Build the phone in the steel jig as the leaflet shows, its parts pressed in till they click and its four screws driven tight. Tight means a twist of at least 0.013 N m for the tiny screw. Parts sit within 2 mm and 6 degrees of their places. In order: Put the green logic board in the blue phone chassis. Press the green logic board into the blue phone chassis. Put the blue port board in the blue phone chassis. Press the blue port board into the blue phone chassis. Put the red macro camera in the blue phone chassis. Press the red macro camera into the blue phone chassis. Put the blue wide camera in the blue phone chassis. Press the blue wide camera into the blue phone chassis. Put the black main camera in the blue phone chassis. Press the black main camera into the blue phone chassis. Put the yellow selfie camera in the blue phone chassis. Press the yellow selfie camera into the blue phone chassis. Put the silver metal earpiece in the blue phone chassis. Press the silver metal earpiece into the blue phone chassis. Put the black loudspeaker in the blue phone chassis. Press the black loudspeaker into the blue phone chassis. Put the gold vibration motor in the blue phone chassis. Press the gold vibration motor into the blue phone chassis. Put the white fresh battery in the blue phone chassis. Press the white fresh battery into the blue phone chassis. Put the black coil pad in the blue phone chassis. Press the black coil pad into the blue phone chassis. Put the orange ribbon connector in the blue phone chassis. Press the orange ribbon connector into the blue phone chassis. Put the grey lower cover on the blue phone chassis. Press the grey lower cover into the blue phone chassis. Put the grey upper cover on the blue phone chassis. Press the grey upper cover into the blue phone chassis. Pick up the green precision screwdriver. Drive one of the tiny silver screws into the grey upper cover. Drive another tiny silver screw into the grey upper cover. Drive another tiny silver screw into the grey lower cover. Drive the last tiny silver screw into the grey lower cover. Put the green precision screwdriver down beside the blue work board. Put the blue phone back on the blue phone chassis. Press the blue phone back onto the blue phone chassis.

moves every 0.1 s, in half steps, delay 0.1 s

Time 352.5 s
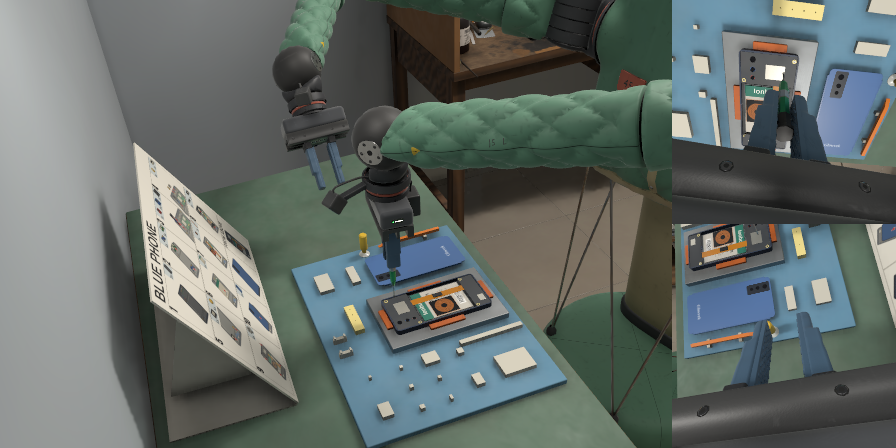C536 R484669507521571432405500470024e500625668 L508676461500600500473500596012e621592407

L566496491500400500500e537468496
L565496492500400500500e533468500
L562498493500400500500e533468503
L555498495500402500500e525468507
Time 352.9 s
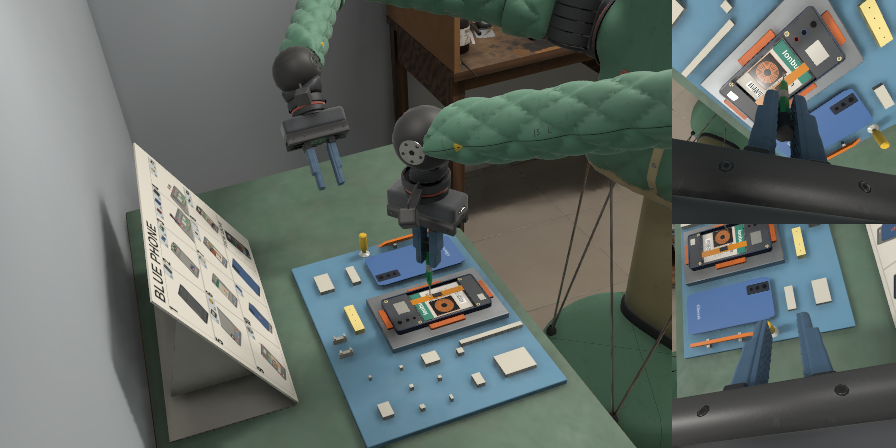C536 R484669507521571432405500470024e500625668 L522676459500600500414500551012e632583406

L551498494500402500500
L543498493500414500500e520504488
L539500495500428500500e518514484
L535504494501448498500e511504493
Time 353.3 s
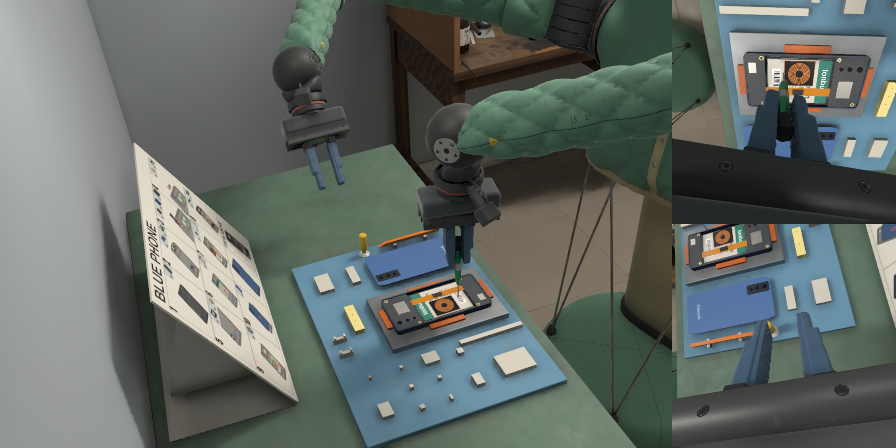C536 R484669507521571432405500470024e500625668 L533676458500600500401500483012e640577406

L528502497500468500500e506498499
L521506499500486500500
L516506500
L508504499
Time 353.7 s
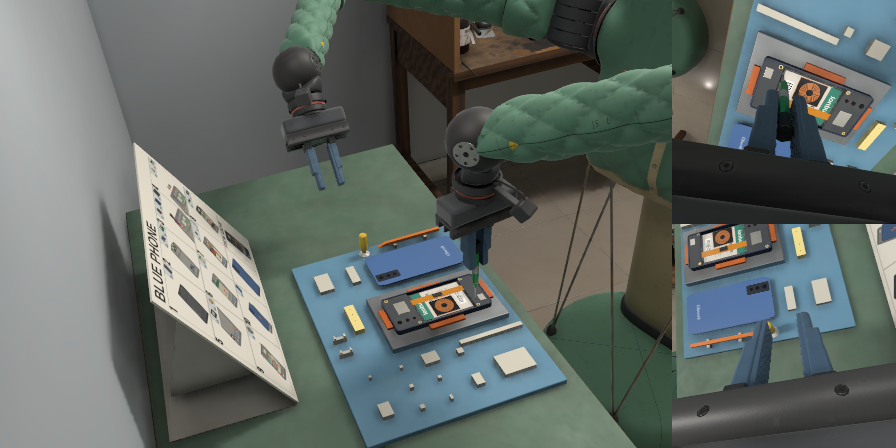C536 R484669507521571432405500470024e500625668 L538677457500600500410500457012e645576404

L504502498
L503500500
hold
hold
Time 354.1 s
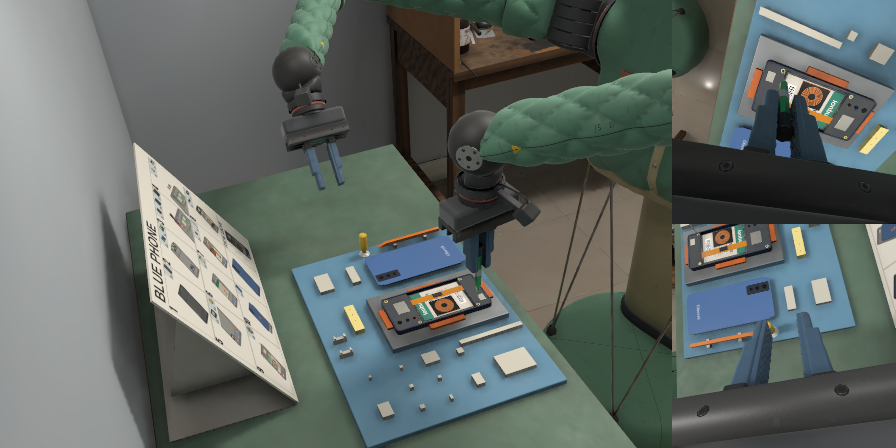C536 R484669507521571432405500470024e500625668 L539679457500600500410500457012e645577404

hold
hold
hold
L504500498
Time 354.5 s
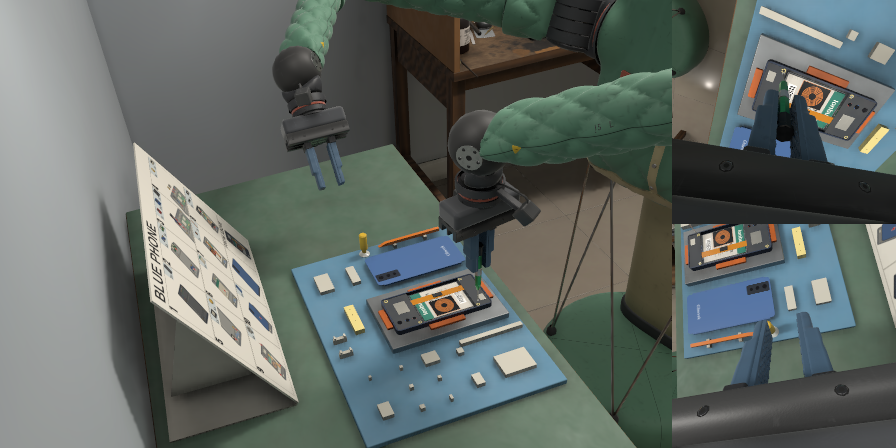C536 R484669507521571432405500470024e500625668 L539679457500600500410500457012e645577404

L504502498
L504502498
L503500500
hold
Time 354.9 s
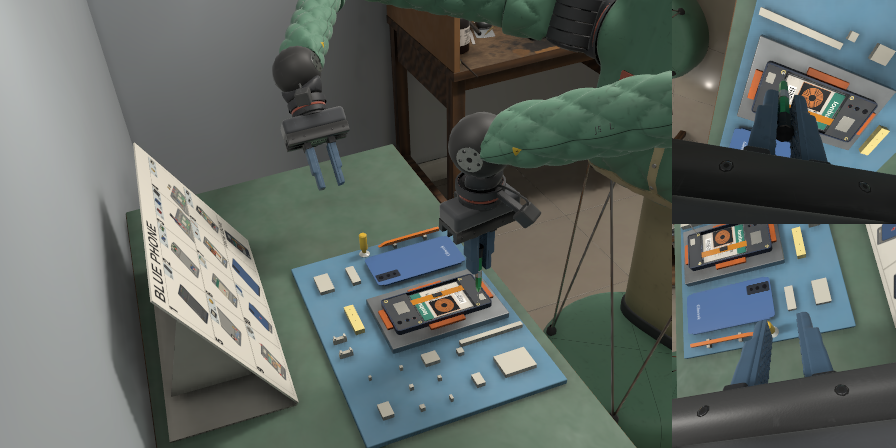C536 R484669507521571432405500470024e500625668 L539679457500600500410500457012e645577404

hold
hold
hold
hold
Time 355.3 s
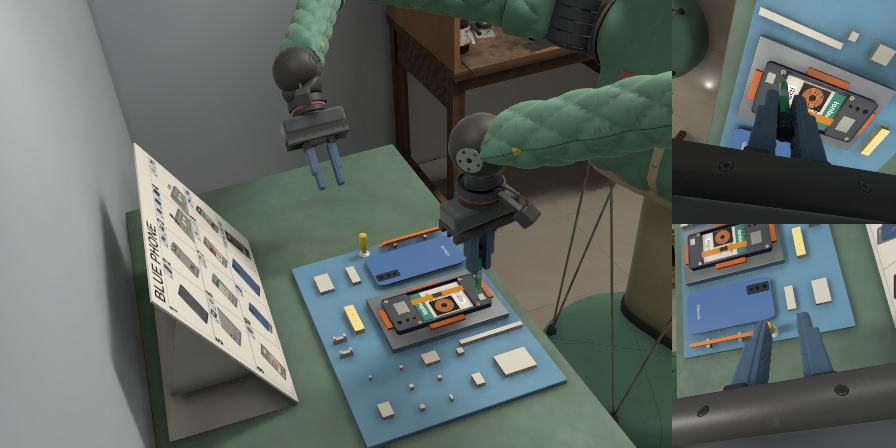C536 R484669507521571432405500470024e500625668 L539679457500600500410500457012e645577404

hold
hold
hold
L503498500
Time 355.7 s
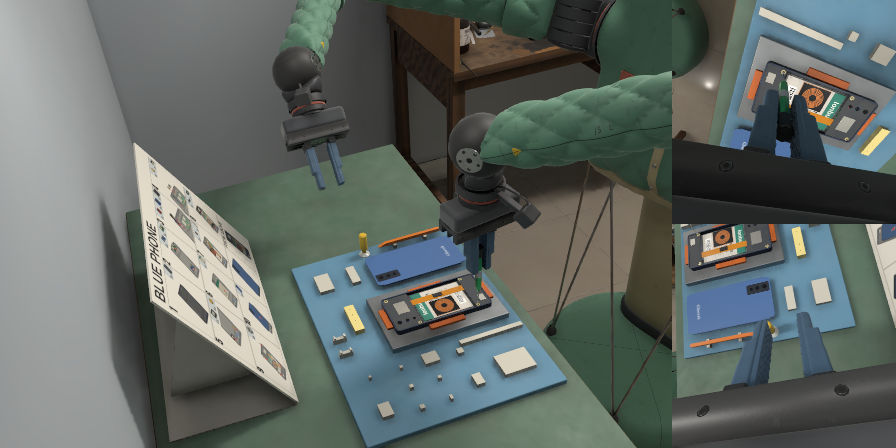C536 R484669507521571432405500470024e500625668 L539679457500600500410500457012e645577404

hold
hold
hold
hold
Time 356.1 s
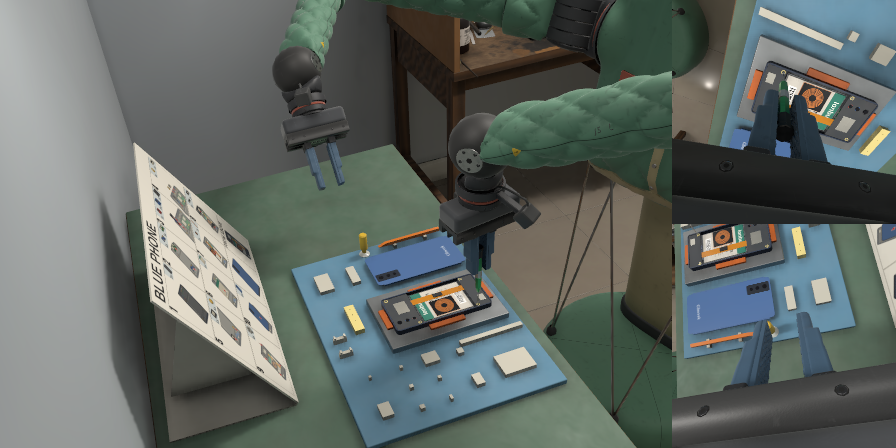C536 R484669507521571432405500470024e500625668 L539680457500600500410500457012e645577404

hold
hold
hold
hold
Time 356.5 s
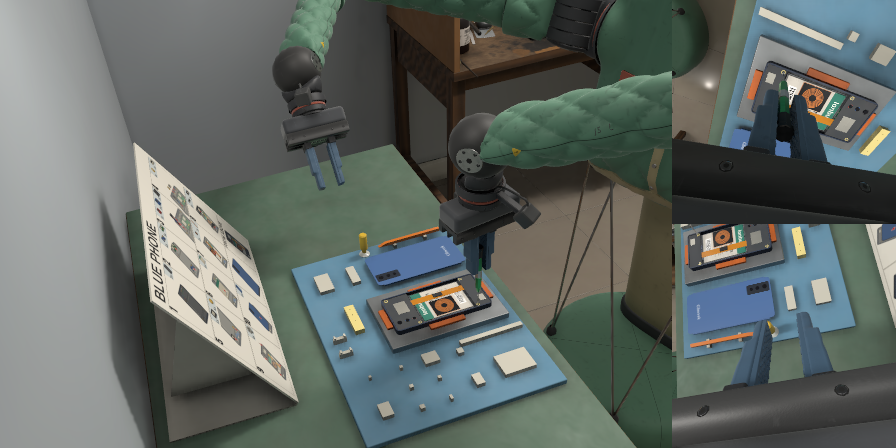C536 R484669507521571432405500470024e500625668 L539680457500600500410500457012e645577404

L504498498
hold
L503498500
hold
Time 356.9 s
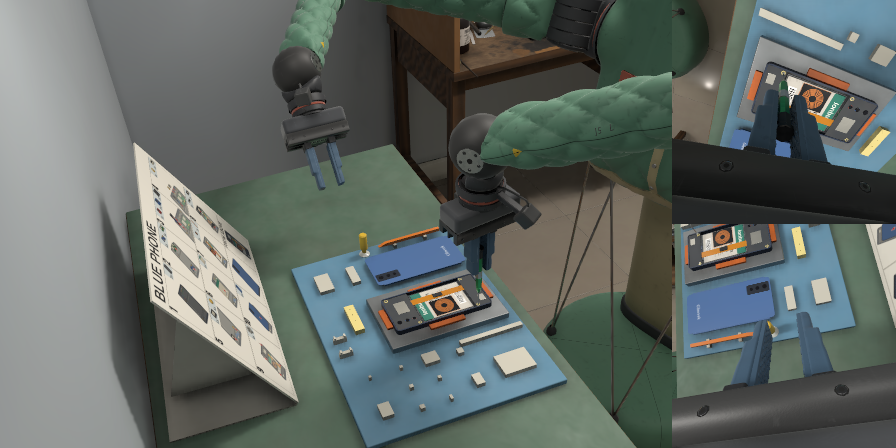C536 R484669507521571432405500470024e500625668 L539680457500600500410500457012e645577404

hold
hold
hold
hold
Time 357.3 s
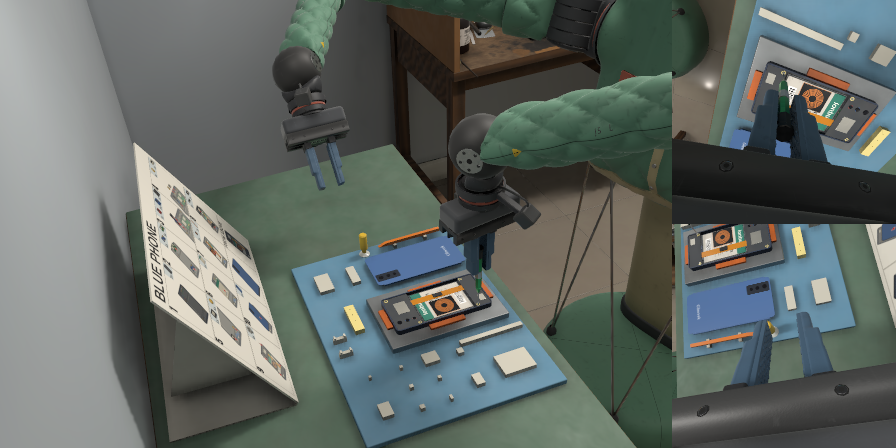C536 R484669507521571432405500470024e500625668 L539680457500600500410500457012e645577404

hold
L503498500
hold
hold
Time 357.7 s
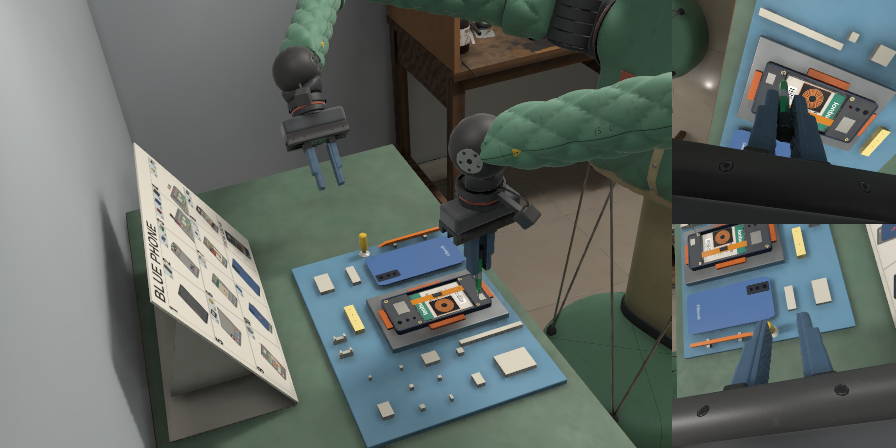C536 R484669507521571432405500470024e500625668 L539680457500600500410500457012e645577404

hold
hold
hold
hold
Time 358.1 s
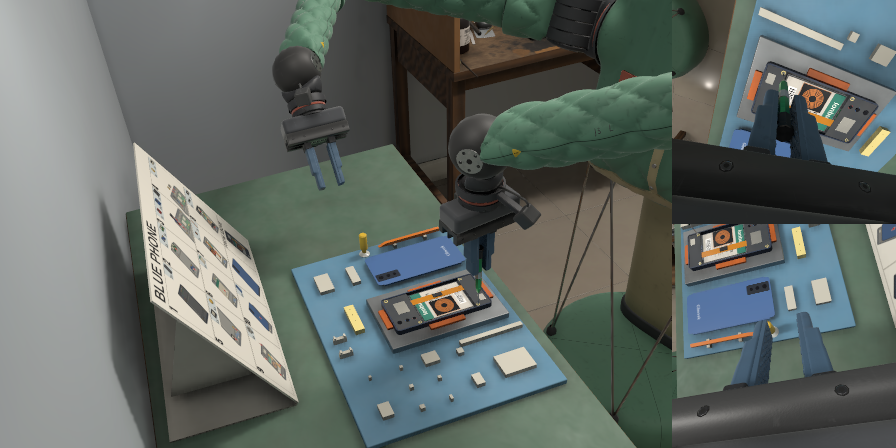C536 R484669507521571432405500470024e500625668 L539680457500600500410500457012e645577404

hold
hold
hold
L503498500
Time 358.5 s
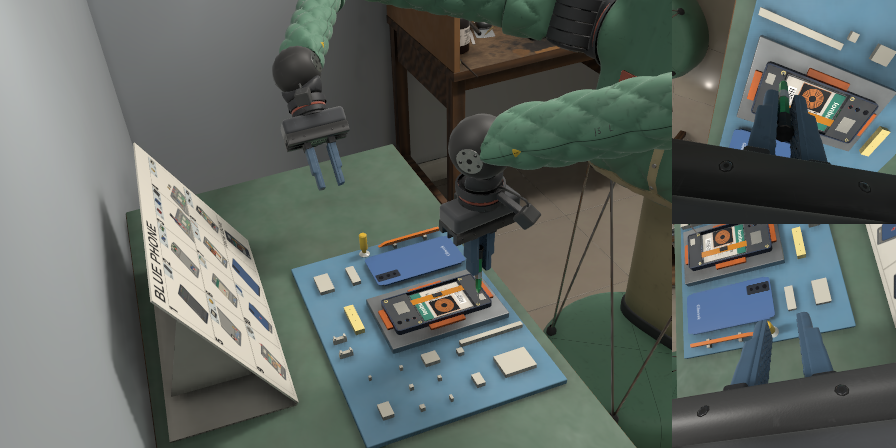C536 R484669507521571432405500470024e500625668 L539680457500600500410500457012e645577404

hold
hold
hold
hold
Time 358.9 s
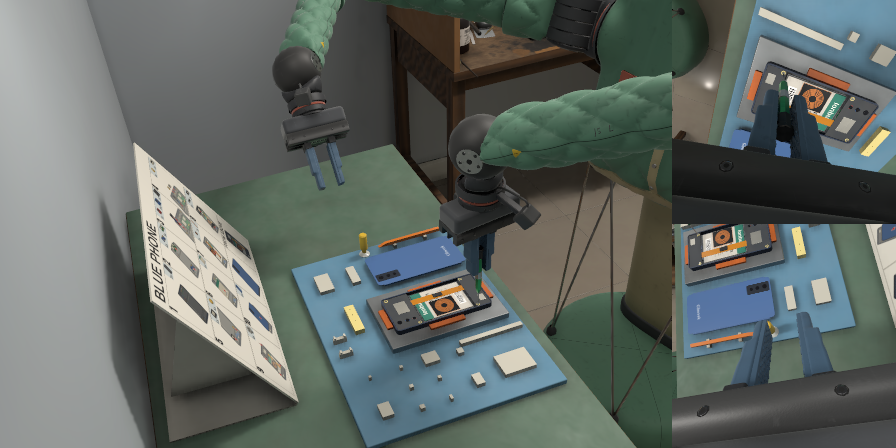C536 R484669507521571432405500470024e500625668 L539680457500600500410500457012e645577404

hold
L503498500
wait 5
L503498500
L503500500
hold
hold
L504500498
L504502498500502500500
L504502498500518500500
L504502498500540500500e487522490
L504502498500570500500
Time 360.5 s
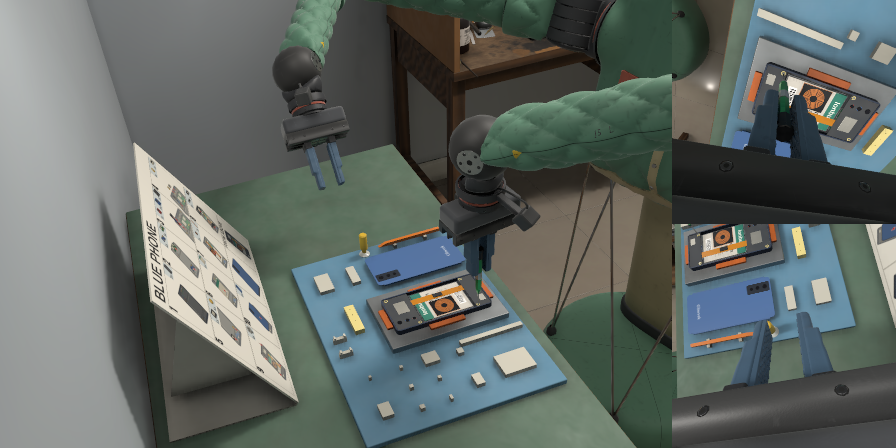C536 R484669507521571432405500470024e500625668 L539680457500600500407500462012e645578403

L504502498500594500500e488542480
L504502498500604500500
L503502500500606500500e489544481
L504502501500606500500
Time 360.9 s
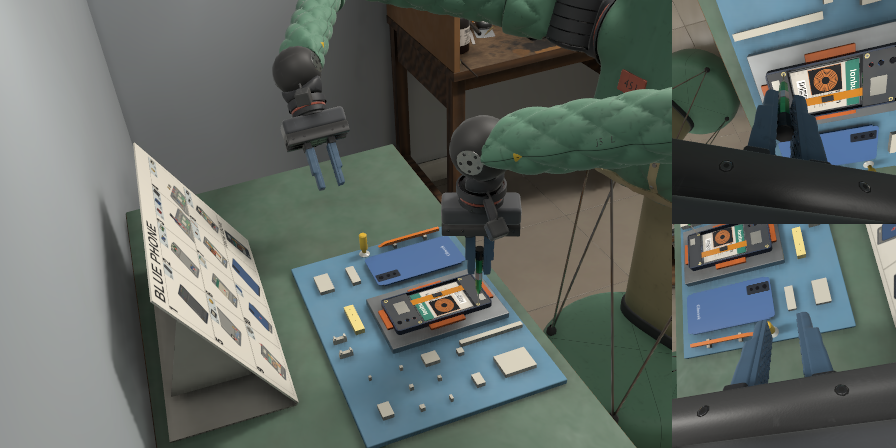C536 R484669507521571432405500470024e500625668 L539680457500600500403500525012e645585399

L504502501500606500500e487540485
L503502500500608500500
L503502500500608500500e487540487
L503502500500608500500
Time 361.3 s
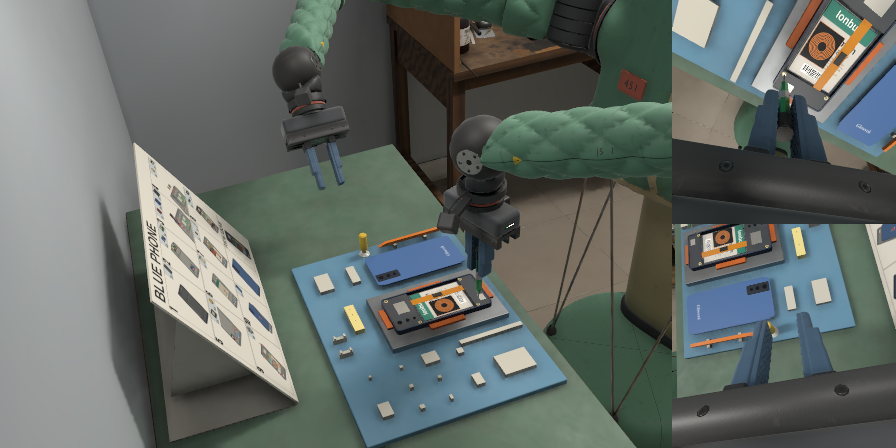C536 R484669507521571432405500470024e500625668 L539680457500600500451500587012e645592395

L503502500500606500500e489536489
L504502498500608500500
L504502498500606500500e486534492
L504502498500608500500
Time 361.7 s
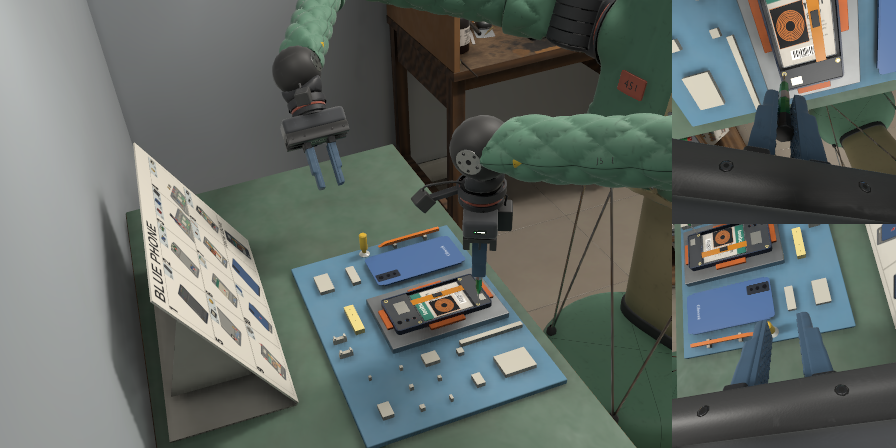C536 R484669507521571432405500470024e500625668 L539680457500600500529500596012e646599392

L503502500500606500500e488532493
L503502500500604500500
L503502500498606499500e487530495
L504502501500608500500e488524496
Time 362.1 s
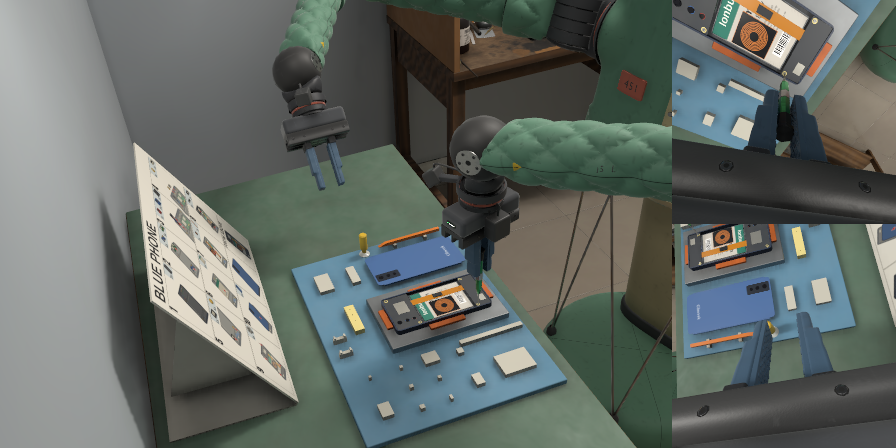C536 R484669507521571432405500470024e500625668 L539680457500600501589500546012e646604390

L504502501500608500500
L503502500500606500500e487532495
L503502500500606500500
L503502500500606500500e488530496
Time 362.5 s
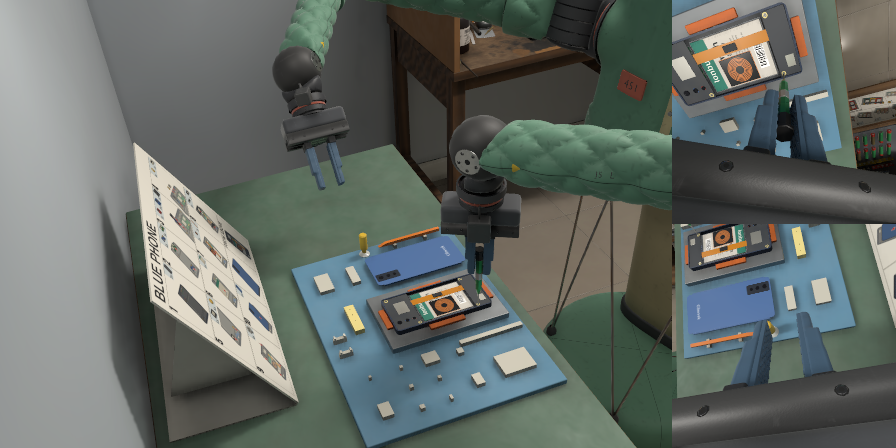C536 R484669507521571432405500470024e500625668 L539680457500600500594500467012e645609389

L504502498500606500500e490524497
L504502498500606500500
L503502500500606500500e490526497
L503502500500606500500
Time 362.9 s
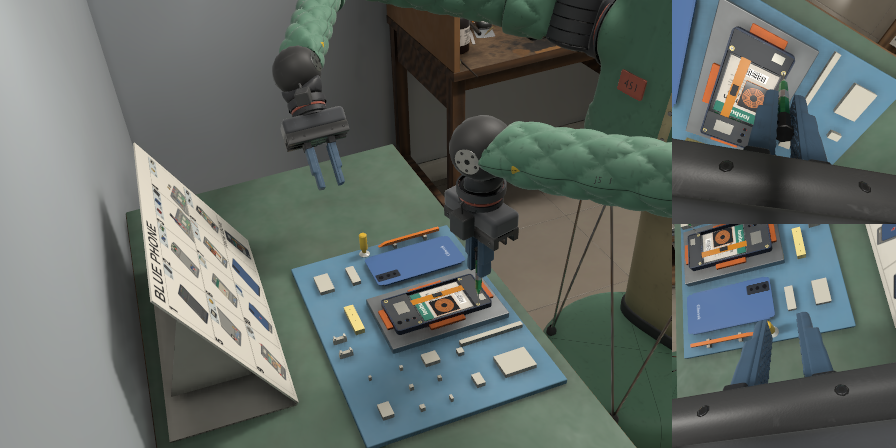C536 R484669507521571432405500470024e500625668 L539680457500600500543500410012e645614388

L503502500500600500500e488524499
L504502498500568500500
L504502498500534500500
L503502500500518500500
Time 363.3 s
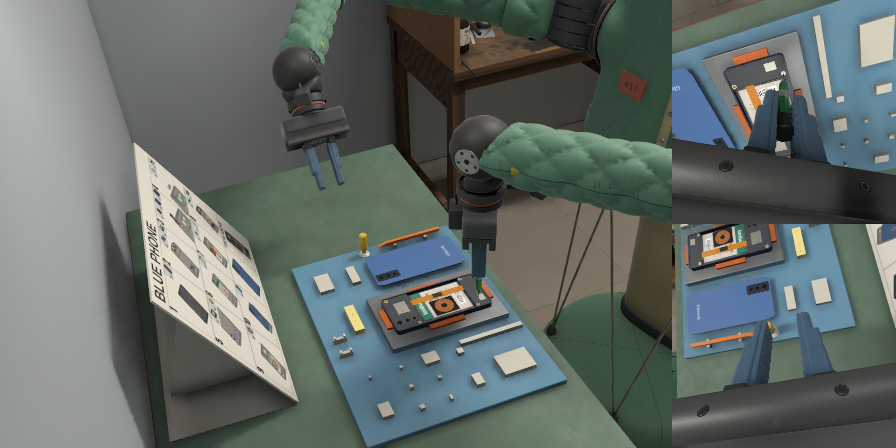C536 R484669507521571432405500470024e500625668 L539680457500600500477500403012e645617387

L503502500500514500500
L503502500500514500500
L503502500500514500500
L503502500500514500500
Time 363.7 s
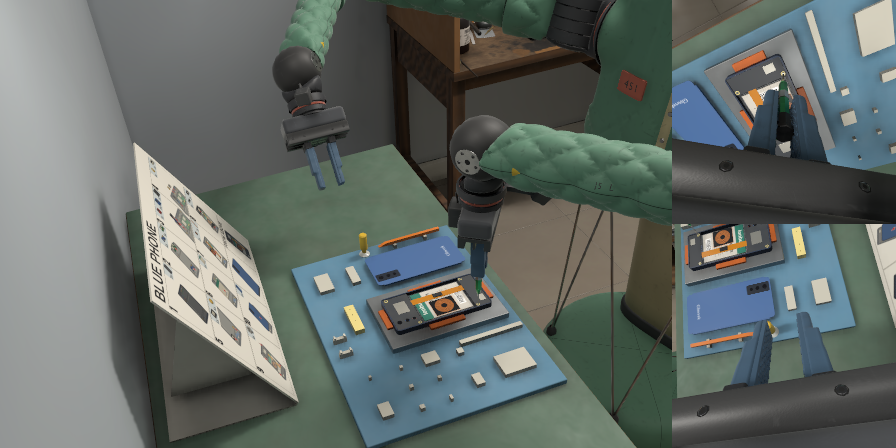C536 R484669507521571432405500470024e500625668 L539680457500600500465500406012e645618387

L503502500500514500500e490504503
L503502500500514500500
L504502501500514500500
L503502502500514500500e487534497
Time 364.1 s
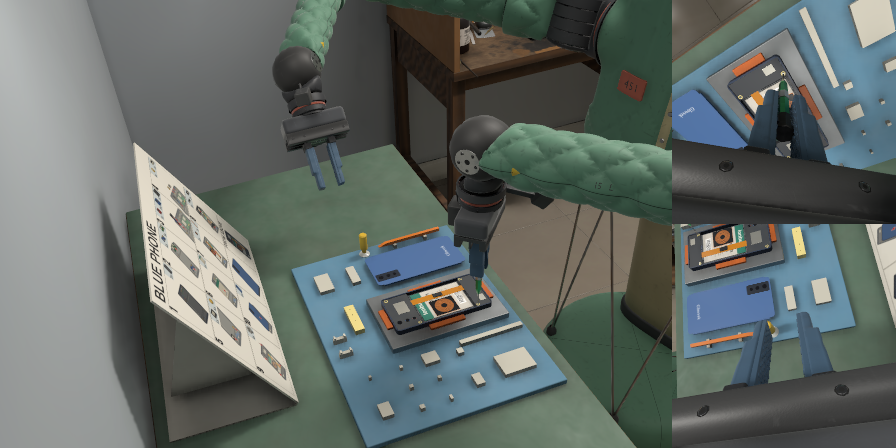C536 R484669507521571432405500470024e500625668 L539680457500600500456500410012e645617387

L502502504500512500500e478584493
L503502500500510500500e477622490
L504502495e485600493
hold
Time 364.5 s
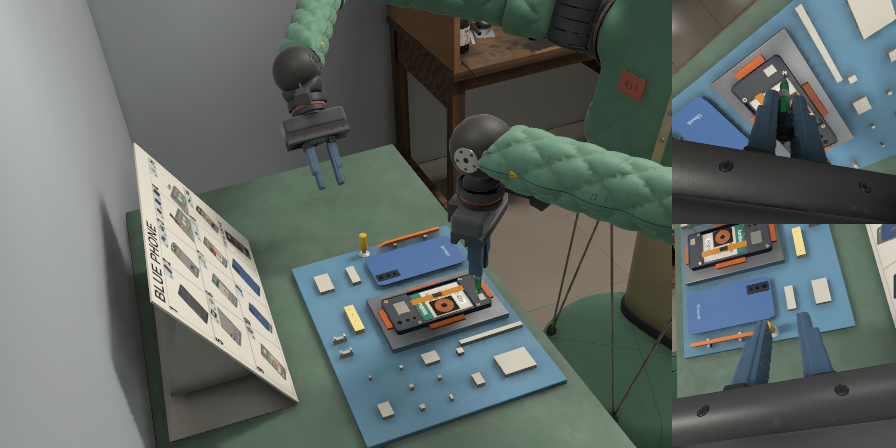C536 R484669507521571432404500470024e500625668 L539680457500600500448500415012e643632385

hold
hold
hold
hold
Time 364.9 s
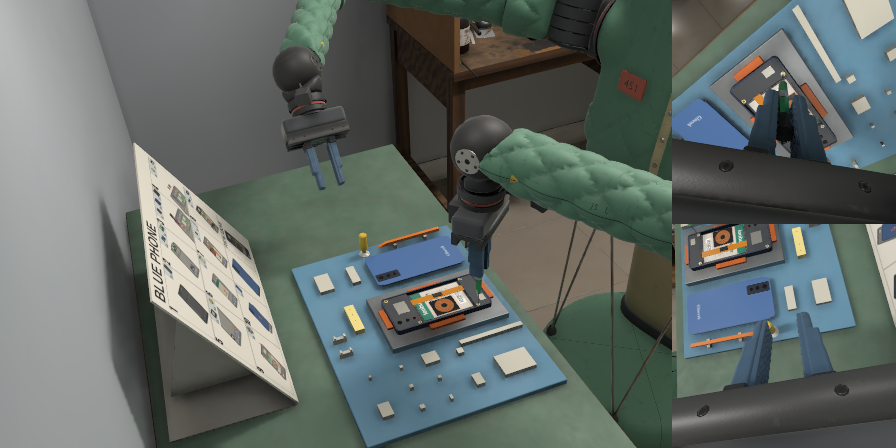C536 R484669507521571432405500470024e500625668 L540680457500600500447499415012e643637384

L503500500
L503496500
L503490500500498500500
L503490500500486500500
L501492498500466500500
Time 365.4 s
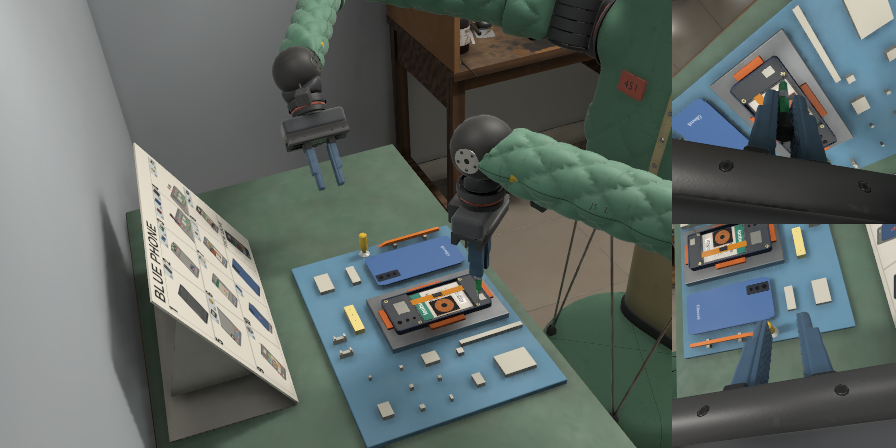C536 R484669507521571432405500470024e500625668 L539680457500600500448500415012e643636385

L500494500500436500500
L502496501500410500500e493496502
L503498500500400500500
L503498500500396500500
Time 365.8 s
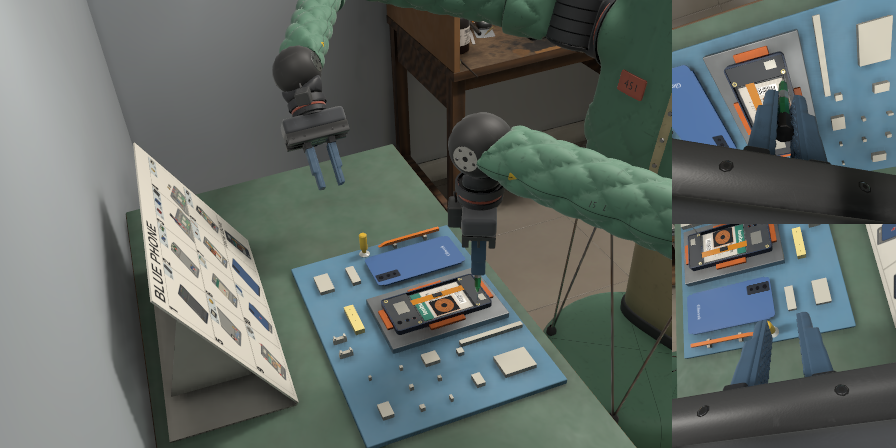C536 R484669507521571432405500470024e500625668 L539679457500600500490500400012e642635385

L503498500500396500500e492496504
L503498500500396500500
L503498500500400500500e496492502
L503496500500396500500
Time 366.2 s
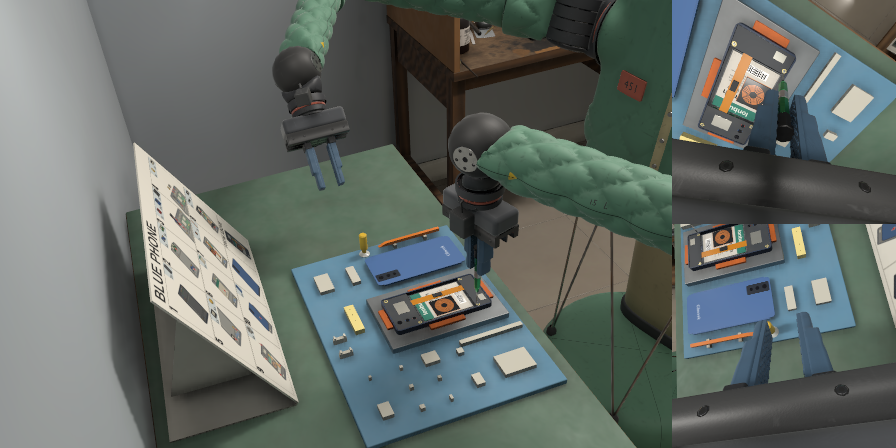C536 R484669507521571432405500470024e500625668 L539679457500600500563500422012e643634385

L503496500500396500500
L503498500500396500500e492494504
L503498500500398500500
L503496500500398500500
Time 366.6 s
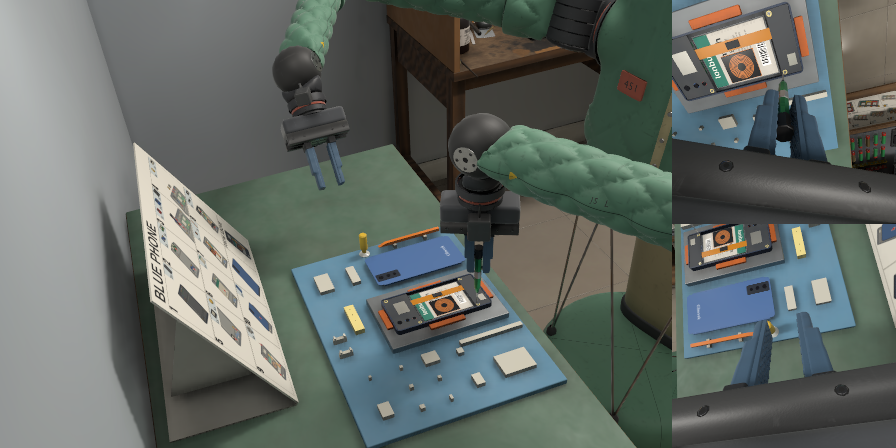C536 R484669507521571432405500470024e500625668 L539679457500600500600500491012e643631385

L503498500500398500500e496492502
L503498500500398500500
L503496500500396500500
L503496500500398500500e492496504
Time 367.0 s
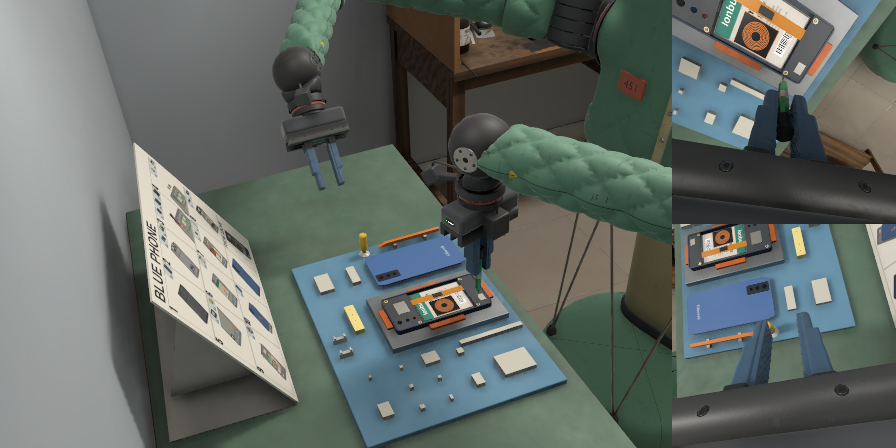C536 R484669507521571432405500470024e500625668 L539679457500600500577500563012e643628385

L503498500500396500500
L503498500500396500500e495488503
L503498500500396500500
L503496500500398500500
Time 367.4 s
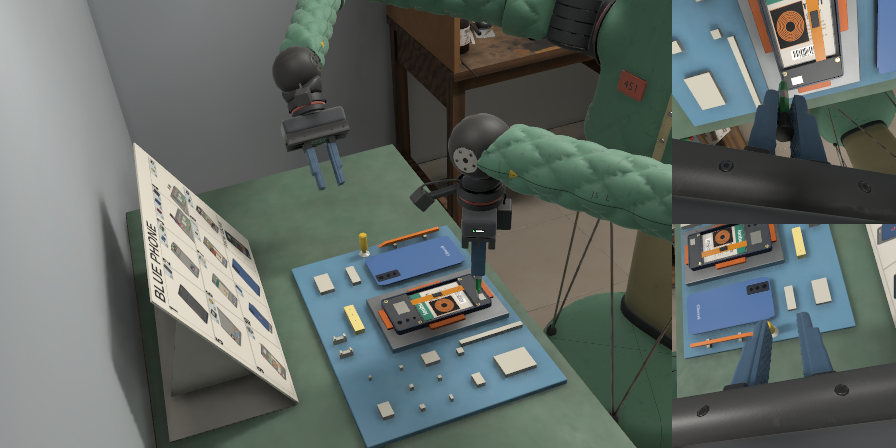C536 R484669507521571432405500470024e500625668 L539680457500600500510500600012e644626385

L503498500500398500500e496492502
L503496500500400500500
L503496500500398500500
L503498500500396500500e495490503
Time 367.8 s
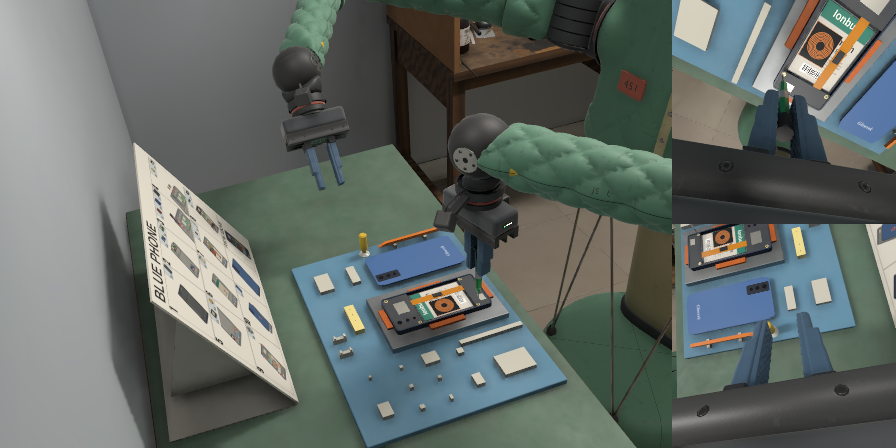C536 R484669507521571432405500470024e500625668 L539679457500600500437500578012e644623386

L503498500499396502500
L503496500499398502500
L503496500500396500500e495490503
L504498498500396500500
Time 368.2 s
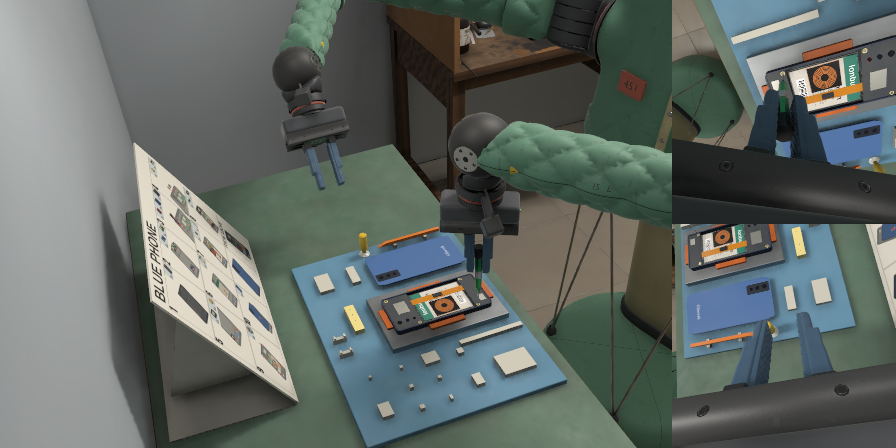C536 R484669507521571432405500470024e500625668 L539679457500600500401500512012e644620386

L503496500500398500500e493486505
L503496500500404500500
L503496500499442502500
L503498500
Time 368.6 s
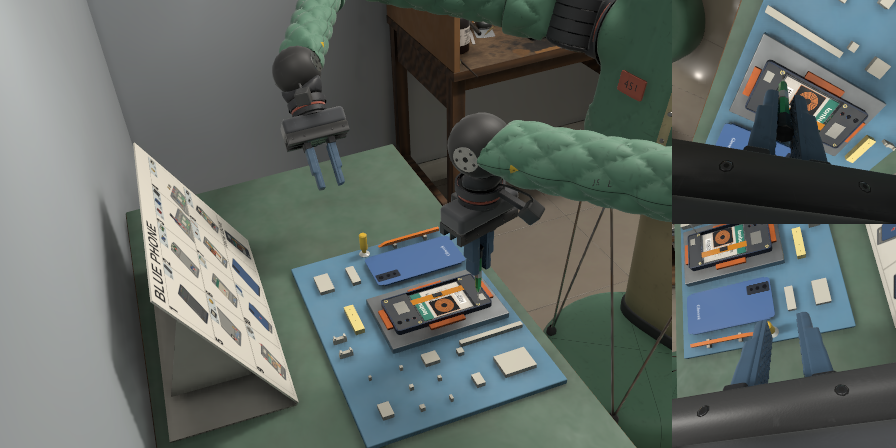C536 R484669507521571432405500470024e500625668 L539679457501600500421501439012e644616387

hold
L503498500500500500500
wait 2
L503498500
L503500500
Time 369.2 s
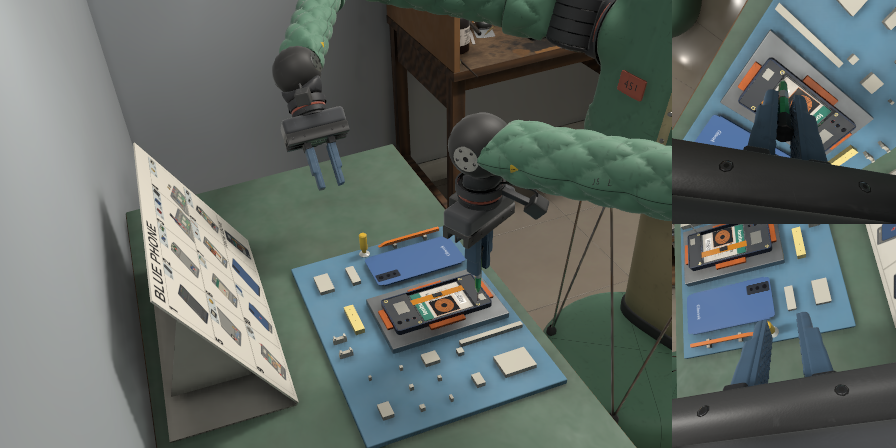C536 R484669507521571432405500470024e500625668 L539679457500600499427500432012e644615387

L504502498
hold
L504500501
hold
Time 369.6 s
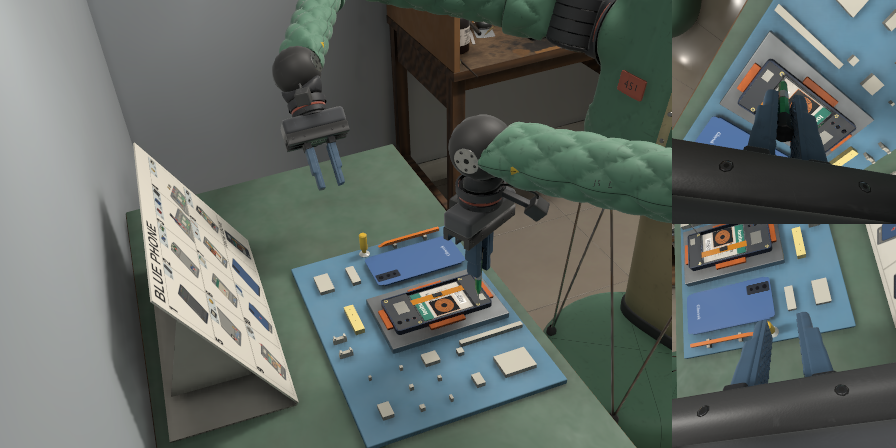C536 R484669507521571432405500470024e500625668 L539680457500600499427500432012e645616387

L503498500
hold
L503498500
L502498501
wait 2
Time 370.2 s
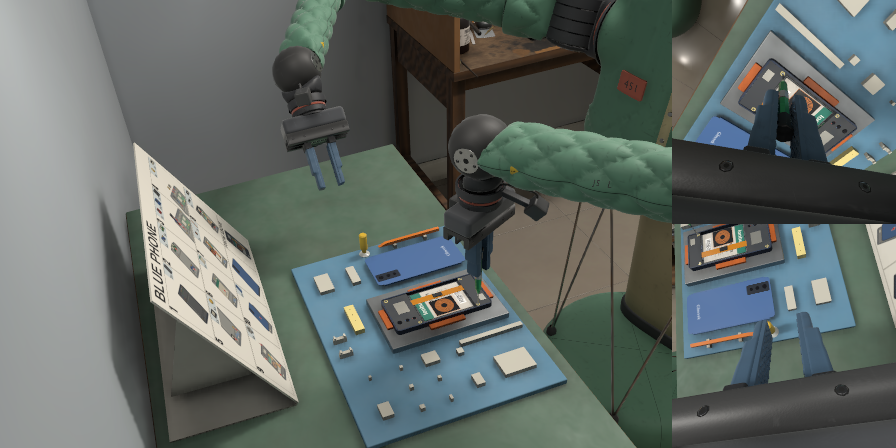C536 R484669507521571432405500470024e500625668 L539680457500600499427500432012e644616387

hold
hold
hold
L503498500502500501500
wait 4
L504498501
hold
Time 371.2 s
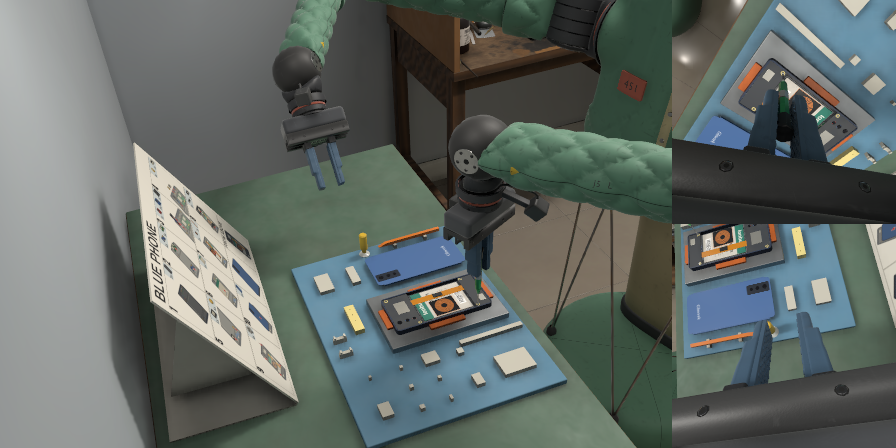C536 R484669507521571432405500470024e500625668 L539680457500600500427500432012e644616387

L503498500
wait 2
L503500500
L504502501500502500500
L504502501500518500500
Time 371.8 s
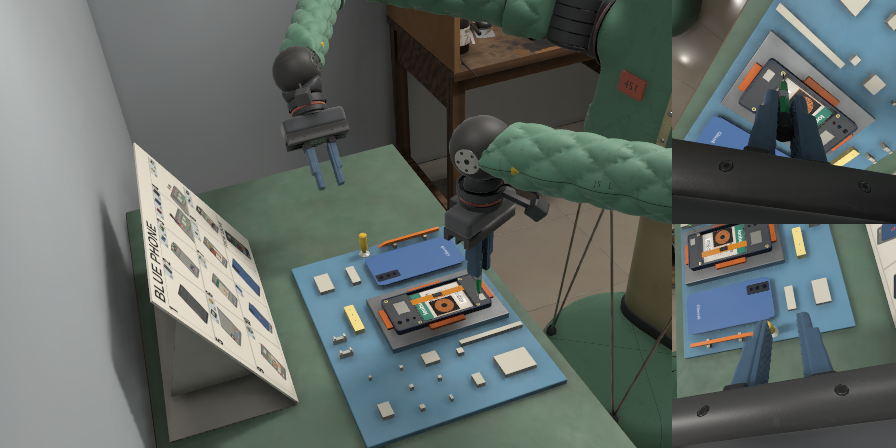C536 R484669507521571432405500470024e500625668 L539680457500600500426500432012e645616387

L503502500500540500500
L503502500500570500500e490516500
L503502500501596498500
L503502500501606498500e492524497
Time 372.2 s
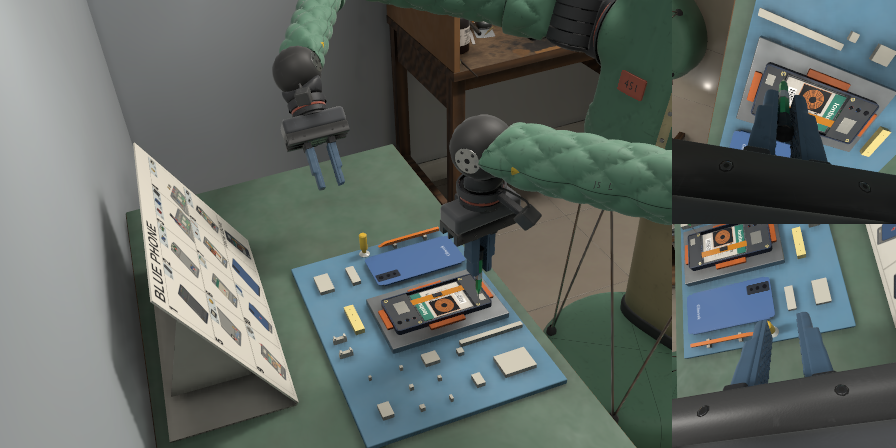C536 R484669507521571432405500470024e500625668 L539680457500600500406500467012e644617387

L503502500500606500500
L503502500500610500500e491522498
L503502500500610500500
L503502500500608500500e491522498
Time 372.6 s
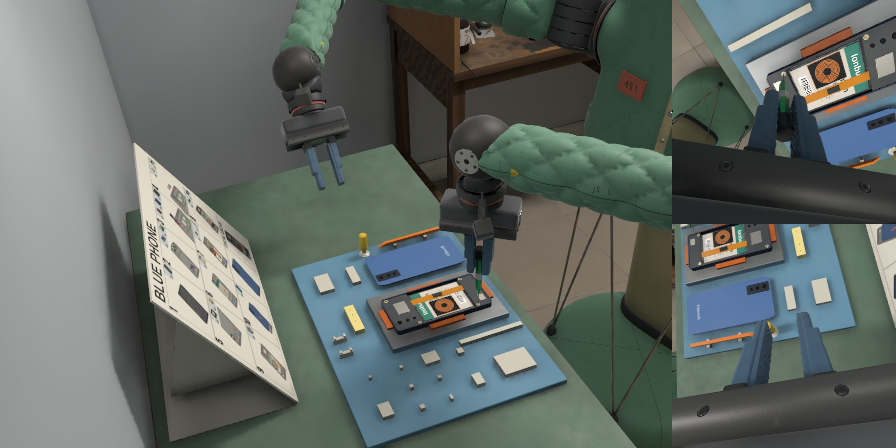C536 R484669507521571432405500470024e500625668 L539680457500600500411500545012e644621386

L503502500500608500500
L503502500500610500500e490520500
L504502498500606500500
L503502500500608500500
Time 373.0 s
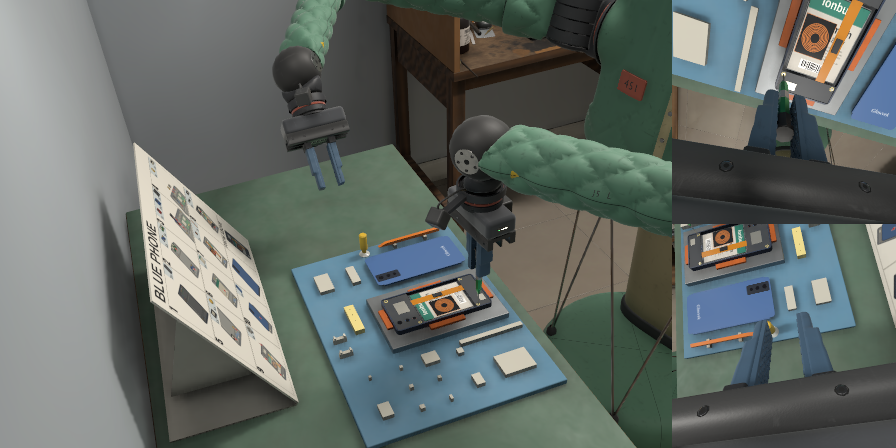C536 R484669507521571432405500470024e500625668 L539680457500600500472500596012e644624386

L503502500500606500500e489518501
L503502500500608500500
L503502500500610500500e489518501
L503502500500608500500
